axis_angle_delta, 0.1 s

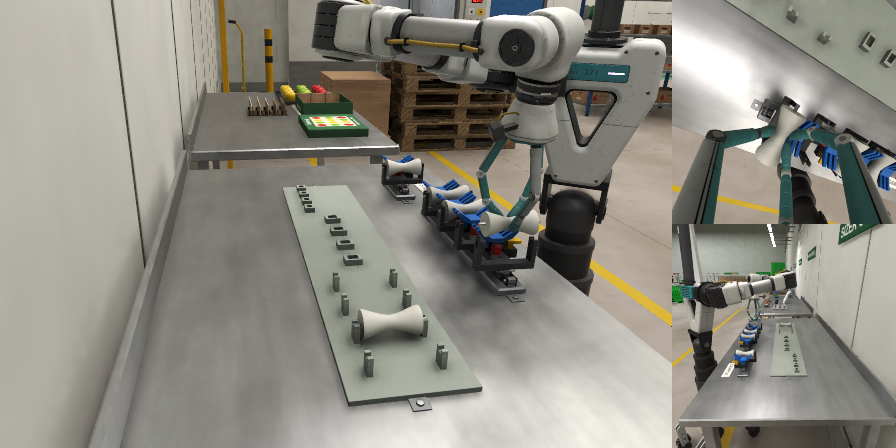R 392 -75 120, -12 -9 -99, -80 -59 15, 18, tips 0 -20 199, 9 9 197, -9 9 197. Base. Camera 1272 65 438, -82 -43 -37, -47 88 2

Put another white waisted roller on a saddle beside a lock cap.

position: 0.0 0.0 -0.3; rotation: 0.10 0.09 -0.99 0.5; gripper: 0.3; thumb: 0.0 1.1 -0.3; index: -0.4 -0.6 -0.2; middle: 0.4 -0.7 -0.2
base: 0.0 0.0 0.0
